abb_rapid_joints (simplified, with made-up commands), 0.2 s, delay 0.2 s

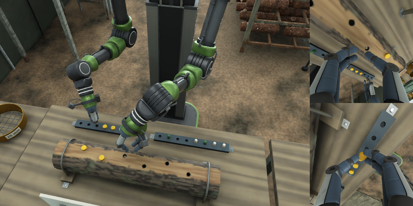R joints 14 -11 117 35 -73 129, 459 -245 76, 12 5 -99, -81 -58 -12, 10, tips 0 -14 145, 12 13 146, -12 14 147. L joints -20 18 98 26 -70 147, 610 -26 178, 16 -14 -98, 59 -78 20, 16, tips 0 17 146, 12 -16 147, -12 -16 146. Torso joints 670. Base. Camera 993 159 945, -61 -15 -78, -21 98 -2
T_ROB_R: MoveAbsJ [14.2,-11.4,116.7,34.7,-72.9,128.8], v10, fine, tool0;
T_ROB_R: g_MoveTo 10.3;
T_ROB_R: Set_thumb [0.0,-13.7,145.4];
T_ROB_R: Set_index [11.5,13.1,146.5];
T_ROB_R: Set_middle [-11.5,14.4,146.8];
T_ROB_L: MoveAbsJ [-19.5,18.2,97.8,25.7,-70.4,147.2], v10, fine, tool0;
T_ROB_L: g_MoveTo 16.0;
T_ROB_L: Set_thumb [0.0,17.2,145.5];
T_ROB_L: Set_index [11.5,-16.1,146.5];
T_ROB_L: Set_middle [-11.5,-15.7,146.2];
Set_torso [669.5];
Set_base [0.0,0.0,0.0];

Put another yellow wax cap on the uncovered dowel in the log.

T_ROB_R: MoveAbsJ [8.7,-9.5,123.1,38.7,-70.2,130.3], v300, fine, tool0;
T_ROB_R: g_MoveTo 0.0;
T_ROB_R: Set_thumb [0.0,-10.0,144.4];
T_ROB_R: Set_index [11.5,9.6,145.2];
T_ROB_R: Set_middle [-11.5,10.8,145.7];
T_ROB_L: MoveAbsJ [-12.0,1.4,116.5,27.5,-66.6,144.7], v400, fine, tool0;
T_ROB_L: g_MoveTo 16.7;
T_ROB_L: Set_thumb [0.0,17.4,145.5];
T_ROB_L: Set_index [11.5,-17.1,146.6];
T_ROB_L: Set_middle [-11.5,-15.7,146.3];
Set_base [-0.1,0.0,0.0];
